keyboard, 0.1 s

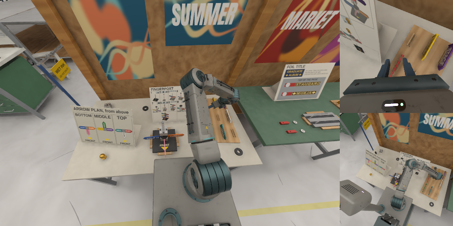R 339 701 605, -27 88 38, 83 1 56, 36. Base. Camera 834, 0 80 61, 100 0 0

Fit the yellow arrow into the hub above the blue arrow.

> d16 f4 w13 k1 e7 x3
